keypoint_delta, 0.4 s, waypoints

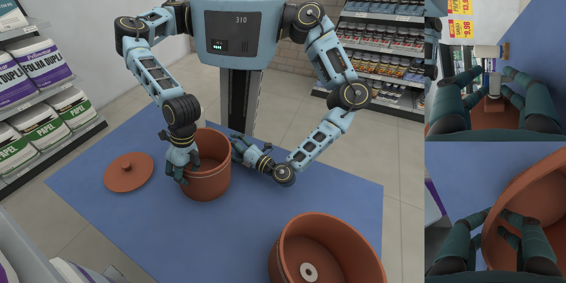R -110 481 319, -12 98 -16, 62 20 76, 0, tips 19 -6 130, 19 10 130, -19 10 130, -19 -6 131. L 44 537 495, -70 9 71, 9 100 -4, 32, tips 19 20 131, 19 -29 131, -19 -16 129, -19 16 129. Base. Camera 596, -4 72 69, 100 5 0

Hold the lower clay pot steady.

R502499502499499499499499499t500529480i500458465m500460467r500540464 L498500497500504501500495501i500500500m500516493r500484493 B500500500
